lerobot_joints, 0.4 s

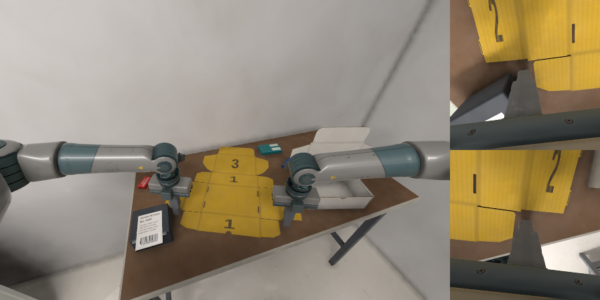R joints 90 51 -108 129 -102 78 -90, 460 -251 32, -1 -3 -100, -19 -98 3, 0. L joints 87 34 -102 114 -99 81 -110, 534 143 35, 1 3 -100, -19 -98 -3, 0. Torso joints 728. Base. Camera 142 -7 616, 79 -6 -61, -8 -100 0
{"right_j1.pos": 89.8, "right_j2.pos": 51.3, "right_j3.pos": -108.3, "right_j4.pos": 128.6, "right_j5.pos": -102.1, "right_j6.pos": 77.6, "right_j7.pos": -90.3, "right_grip.pos": 0, "left_j1.pos": 86.7, "left_j2.pos": 34.3, "left_j3.pos": -101.6, "left_j4.pos": 113.7, "left_j5.pos": -99.0, "left_j6.pos": 80.5, "left_j7.pos": -110.0, "left_grip.pos": 0, "t1.pos": 727.7, "forward.pos": 0.0, "left.pos": 0.0, "turn_left.pos": 0.0}

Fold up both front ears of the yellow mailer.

{"right_j1.pos": 89.9, "right_j2.pos": 51.3, "right_j3.pos": -108.3, "right_j4.pos": 128.8, "right_j5.pos": -102.0, "right_j6.pos": 77.8, "right_j7.pos": -90.1, "right_grip.pos": 0, "left_j1.pos": 86.6, "left_j2.pos": 34.5, "left_j3.pos": -101.6, "left_j4.pos": 113.9, "left_j5.pos": -99.2, "left_j6.pos": 80.4, "left_j7.pos": -110.0, "left_grip.pos": 0, "t1.pos": 727.7, "forward.pos": 0.1, "left.pos": 0.0, "turn_left.pos": 0.0}
